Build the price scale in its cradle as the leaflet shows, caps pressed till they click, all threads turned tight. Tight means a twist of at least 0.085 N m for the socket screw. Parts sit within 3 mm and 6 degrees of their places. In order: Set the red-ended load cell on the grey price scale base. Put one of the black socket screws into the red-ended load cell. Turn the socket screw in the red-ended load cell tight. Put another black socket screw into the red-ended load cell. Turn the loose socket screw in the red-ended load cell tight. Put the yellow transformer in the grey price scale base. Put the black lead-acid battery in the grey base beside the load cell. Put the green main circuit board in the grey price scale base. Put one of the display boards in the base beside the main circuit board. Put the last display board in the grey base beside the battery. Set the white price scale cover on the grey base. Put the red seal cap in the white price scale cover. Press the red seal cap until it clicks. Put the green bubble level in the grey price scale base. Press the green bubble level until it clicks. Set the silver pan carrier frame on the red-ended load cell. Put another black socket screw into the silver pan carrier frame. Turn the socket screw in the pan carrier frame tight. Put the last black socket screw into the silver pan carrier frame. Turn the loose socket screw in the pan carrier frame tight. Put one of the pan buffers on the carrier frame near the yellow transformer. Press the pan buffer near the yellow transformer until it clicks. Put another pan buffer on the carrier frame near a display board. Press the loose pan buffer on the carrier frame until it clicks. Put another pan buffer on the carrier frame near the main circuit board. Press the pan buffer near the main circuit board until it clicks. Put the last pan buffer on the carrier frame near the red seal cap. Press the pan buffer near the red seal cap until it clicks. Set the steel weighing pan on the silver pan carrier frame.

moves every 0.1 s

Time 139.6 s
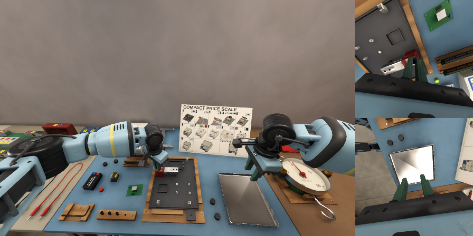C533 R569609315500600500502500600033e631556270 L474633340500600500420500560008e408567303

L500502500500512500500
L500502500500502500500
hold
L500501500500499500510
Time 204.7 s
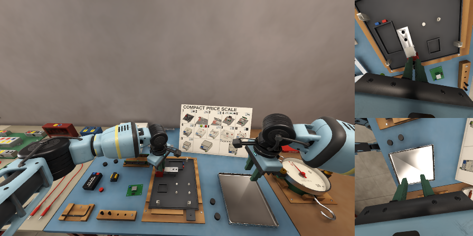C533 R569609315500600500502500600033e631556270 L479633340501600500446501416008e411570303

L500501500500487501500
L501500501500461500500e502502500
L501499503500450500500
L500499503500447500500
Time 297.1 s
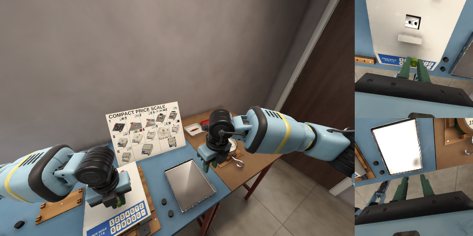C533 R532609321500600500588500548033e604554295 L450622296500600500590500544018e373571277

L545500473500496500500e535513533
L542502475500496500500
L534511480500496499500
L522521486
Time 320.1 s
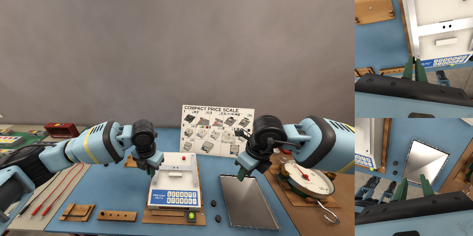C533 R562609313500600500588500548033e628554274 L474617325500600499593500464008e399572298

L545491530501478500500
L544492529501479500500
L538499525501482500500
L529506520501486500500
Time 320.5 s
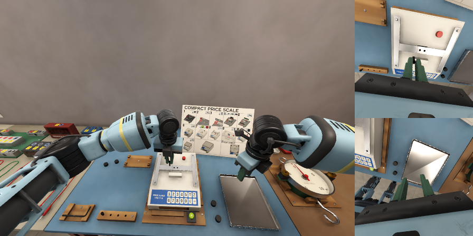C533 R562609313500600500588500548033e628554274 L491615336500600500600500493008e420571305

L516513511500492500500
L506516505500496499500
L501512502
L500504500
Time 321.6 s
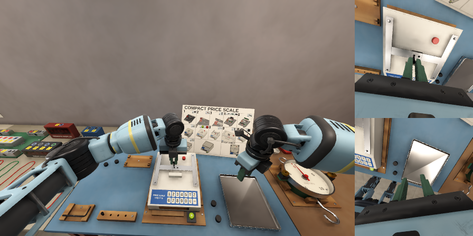C533 R562609313500600500588500548033e628554274 L494620339500600500600500498008e425574306

L501504500
L500507501
L500509500
L500508500
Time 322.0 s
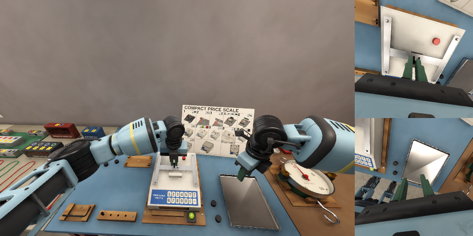C533 R562609313500600500588500548033e628554274 L495623339500600501600500497008e426575305

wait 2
L500500500
hold
L500501500
L500505500
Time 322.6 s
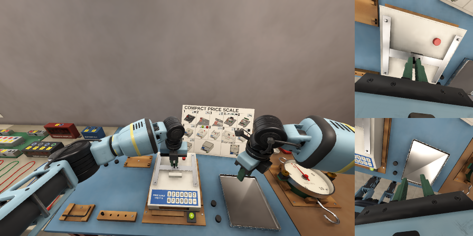C533 R562609313500600500588500548033e628554274 L495624339500600501600501497008e426576305

L500509500
L500510500e499502500
L500509500e499501500
L499506500
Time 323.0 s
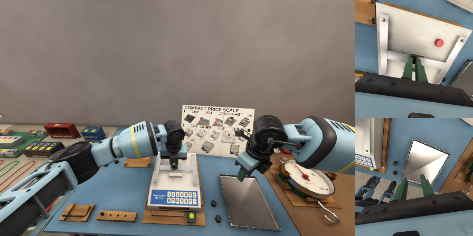C533 R562609313500600500588500548033e628554274 L495628339500600501600500498009e425577305

hold
hold
hold
L500501500499523500504
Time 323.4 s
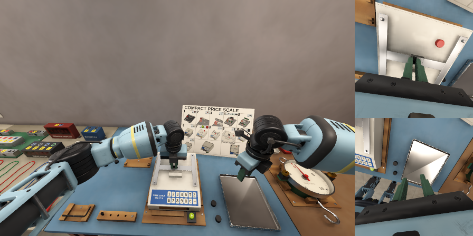C533 R562609313500600500588500548033e628554274 L494628339500600501600500498008e425577305

L500501500499545500500
L500501500500553500500
L500501500500554500500
L499501500500555500500e498491502
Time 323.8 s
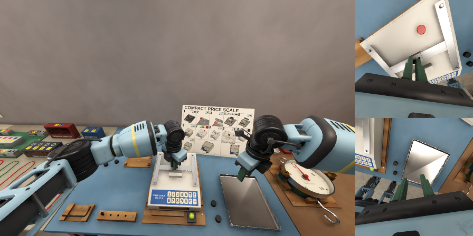C533 R562609313500600500588500548033e628554274 L495628339499600500566501425008e425574305

L499501500500554500500
L499501500500554500500
L499501500500554500500
L499501501500554500500e500492502
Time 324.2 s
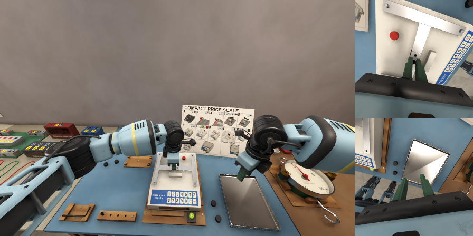C533 R562609313500600500588500548033e628554274 L494628339500600500491500400008e425572306

L499501501500554500500
L499501501500553500500
L499501501500554500500
L499501501500554500500
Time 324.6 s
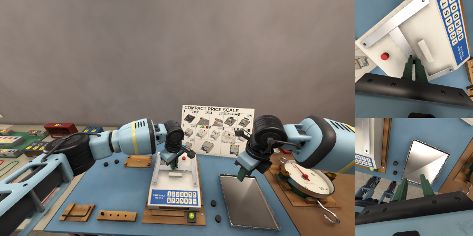C533 R562609313500600500588500548033e628554274 L494628339500600500422500438008e425569307

L500501501500554500500e500493501
L500501501501553500500
L500501501501553500500
L500502501500554500500
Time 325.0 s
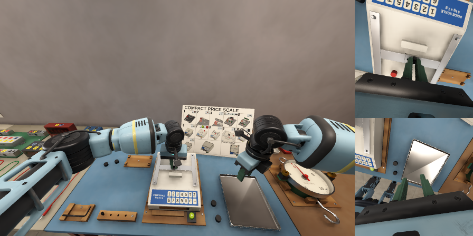C533 R562609313500600500588500548033e628554275 L495628339499600501401499513008e425567307

L500502501500554500500
L500502501500554499500e499494501
L500502501500551499500
L500501501500532500500
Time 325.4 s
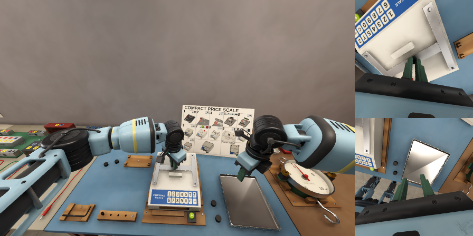C533 R562609313500600500588500548033e628554275 L495628339500600500436500577008e425565308

hold
hold
hold
L500500501500494500510
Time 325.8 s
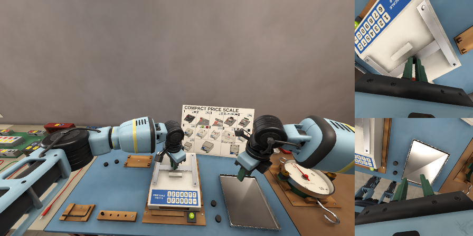C533 R562609313500600500588500548033e628554275 L494628339500600500439500580008e425565308

L500499501500485500505
L500499501501468500500
L500499500501452500500
L500500499500444500500e500502500
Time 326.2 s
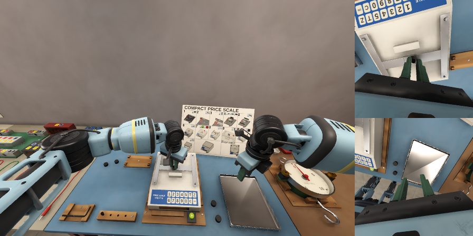C533 R562609313500600500588500548033e628554274 L494628339500600501407500536013e424566307

L500500500500442500500
L501500500500442500500
L500500500500443500500
L500500500500442501500
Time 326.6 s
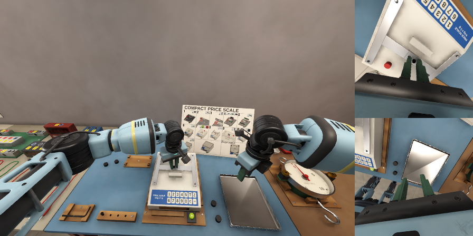C533 R562609313500600500588500548033e628554274 L494627339500600501412500452013e424568307

L500500500500442500500e501503499
L500500499500443500500
L500500500500443500500
L500501500499443500500
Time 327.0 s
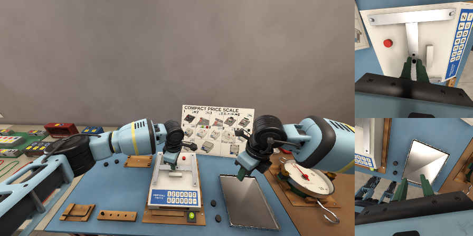C533 R562609313500600500588500548033e628554275 L494628339500600501479500402013e425570307

L500500500500443500500e500504500
L500500500500443501500
L500500500500442500500
L501500500500442500500
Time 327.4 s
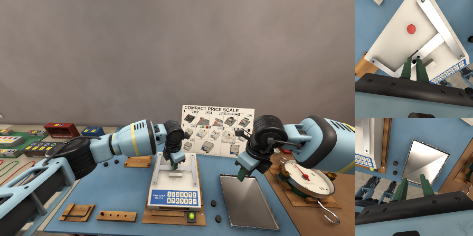C533 R562609313500600500588500548033e628554274 L494627339500600500560501420013e425573306

L500500500500443500500e501505498
L500500500500443500500
L500500500500443500500
L500501499499443500500
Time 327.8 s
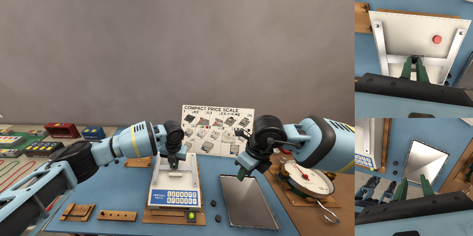C533 R562609313500600500588500548033e628554274 L494628339500600500600500493013e425576305

L500500500500442500500e501507498
L500500500500443500500
L500500500500444500500
L500500500500442500500
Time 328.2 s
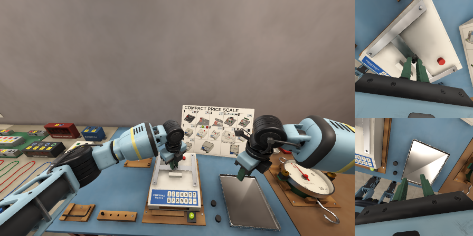C533 R562609313500600500588500548033e628554274 L494628339500600500571500571013e426580304

L500500501500442501500e503508498
L501500501500443500500
L500500500500447500500
L500500500500466500500
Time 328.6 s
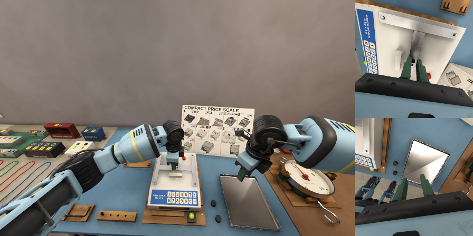C533 R562609313500600500588500548033e628554274 L495627339500600500506500600013e427584302

L500501500500488500500
L500504500
L500507500
L500506500
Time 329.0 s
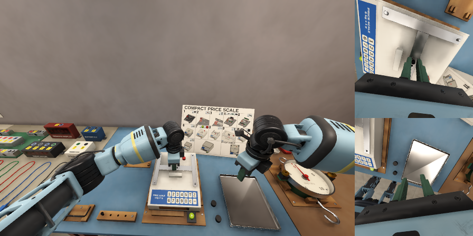C533 R562609313500600500588500548033e628554274 L495629339500600501495499600013e428585302

hold
hold
L500499500
L500495500500500500493
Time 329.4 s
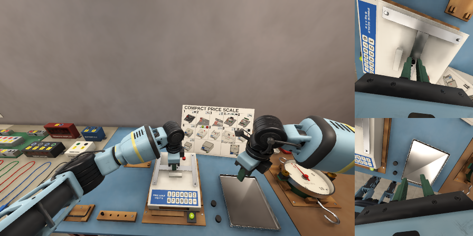C533 R562609313500600500588500548033e628554274 L495629339500600500495500600013e428585302

L500494500
hold
hold
L500497501500504500500
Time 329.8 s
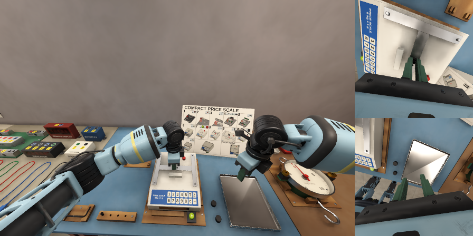C533 R562609313500600500588500548033e628554274 L495628338500600500496500600009e428585302

L500497501500524500497e498490503
L500497501501545500504
L500497501501556500500
L500498501500558500500
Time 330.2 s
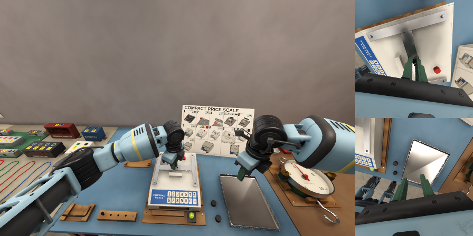C533 R562609313500600500588500548033e628554274 L495628339500600500558500582009e427582303

L500498501500558500500e497488505
L500498501500557499500
L500498501500557499500
L500498501501558500500
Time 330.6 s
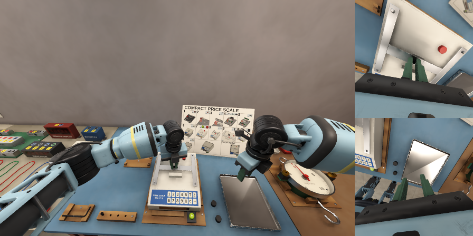C533 R562609313500600500588500548033e628554274 L495628338500600500599500511009e425578304

L500498501501558500500e498488503
L500498501500559500500
L500498501500558500500
L500498501500557500500
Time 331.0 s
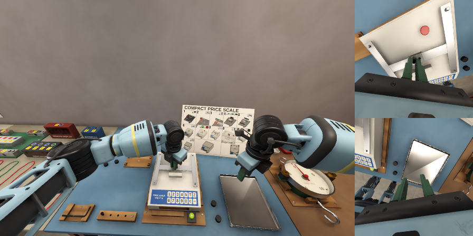C533 R562609313500600500588500548033e628554274 L494628339499600500572500431009e425574305

L500498501500557499500e498490502
L500498500501557499500
L500498500501558500500
L500499500500558500500
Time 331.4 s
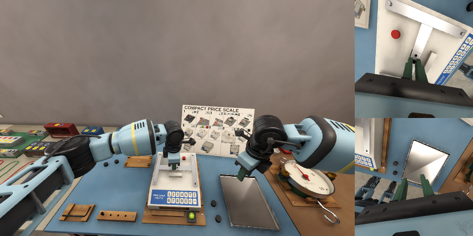C533 R562609313500600500588500548033e628554274 L494628339500600500495500400009e425571306

L500499500500558500500
L500499500500557500500e499491502
L500499500500557500500
L500499501500558500500
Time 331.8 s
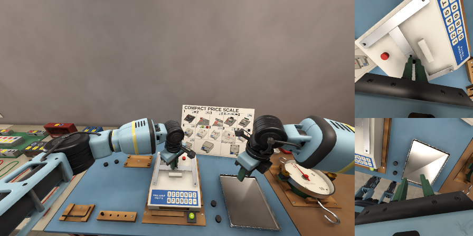C533 R562609313500600500588500548033e628554274 L494628339499600500422500438009e425568307

L500499500500558499500
L500499500500558499500
L500499500500558500500e500492501
L500499500501557500500
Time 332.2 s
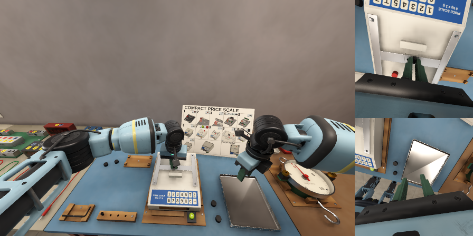C533 R562609313500600500588500548033e628554274 L495628339499600500402499519009e425566307

L500499500500557500500
L500499500500555500500
L500499500500539499500
L500499500500518499510
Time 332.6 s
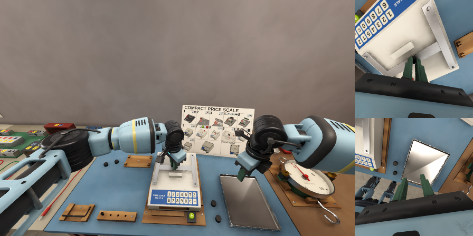C533 R562609313500600500588500548033e628554274 L495628339500600500435500576009e425565307

L500499500500485500505e500497500
L500499500500457501500
L500500500500444501500
L500501500500441500500
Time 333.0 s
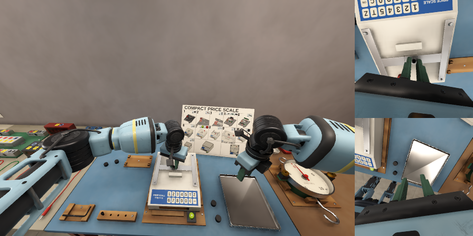C533 R562609313500600500588500548033e628554275 L495628339499600501406499535014e425566307

L499500500500441500500e499504500
L499500500500441500500
L500500500500441500500
L500500500500441501500e501504499
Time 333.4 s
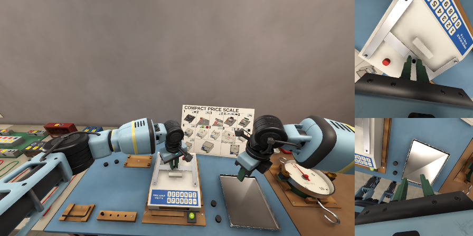C533 R562609313500600500588500548033e628554274 L494628339500600500420500441014e424568307

L500500500500442501500
L500499500500442500500
L500500500500442500500e500505499
L500500500500442500500
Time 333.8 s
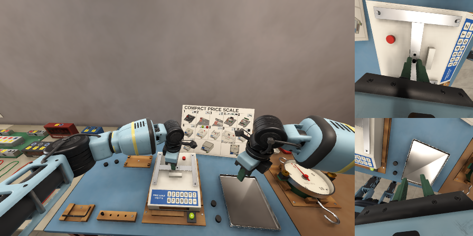C533 R562609313500600500588500548033e628554274 L494628339500600500494500400014e425570306

L500500500500442500500
L500500499500442500500
L500499500500441500500e501505499
L500500500500441500500
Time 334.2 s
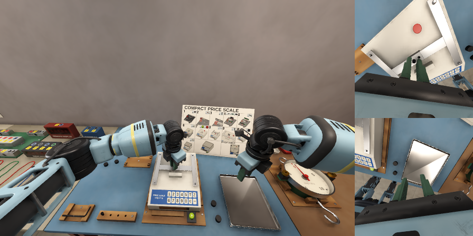C533 R562609313500600500588500548033e628554274 L494628339500600500565500424014e425573306

L500500500500442500500
L501501499499442500500e502507498
L501500500500441500500
L500499501500442501500
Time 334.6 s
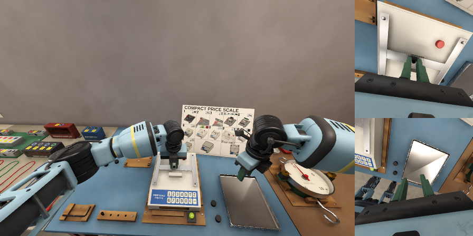C533 R562609313500600500588500548033e628554274 L495628339500600501599500512014e425576305

L500500500500442500500
L500500500500442500500e501507498
L500500500500441500500
L500500501500441500500
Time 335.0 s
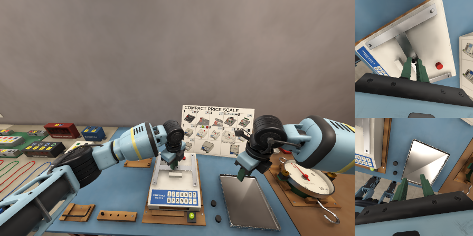C533 R562609313500600500588500548033e628554274 L495628339500600500555500583014e426580304

L500500500500441500500
L500500500500445500500e503508497
L500500500500466500500
L500500500500488500500
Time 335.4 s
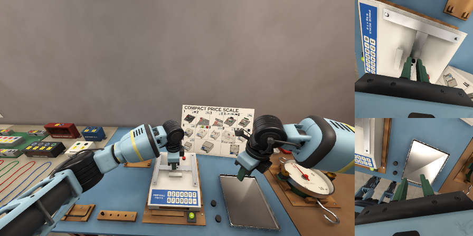C533 R562609313500600500588500548033e628554274 L495628339500600500497500600014e427584302

hold
hold
L500500500500506500493
L500500500500514500500
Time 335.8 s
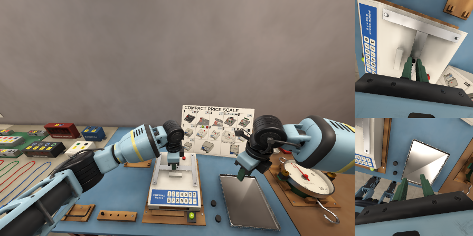C533 R562609313500600500588500548033e628554275 L495628339500600500501500600009e427584302

L500500500500531500500
L500500501500548500500
L500500501500555500500
L500500501500556500497e496488505
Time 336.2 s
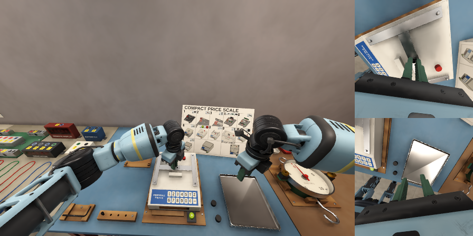C533 R562609313500600500588500548033e628554275 L495628339500600500556500583009e427581303

L500500501500556500500
L500500501500556500500
L500500501500556499500
L500500500500557499500e497490502
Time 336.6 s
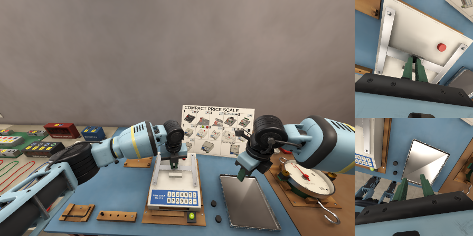C533 R562609313500600500588500548033e628554274 L495628338500600500600500503009e426577305

L500500501501557500500
L500500501501557500500
L500500501500557500500
L500500500500556500500
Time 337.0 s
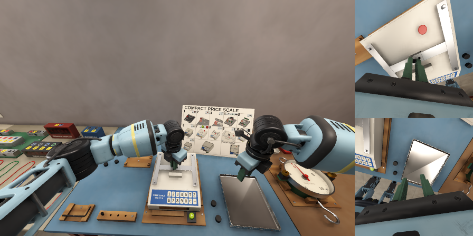C533 R562609313500600500588500548033e628554274 L494628339499600500568500427009e425574306

L500500500500556500500e499491502
L500500500500556500500
L500500500500556500500
L500500500500557499500
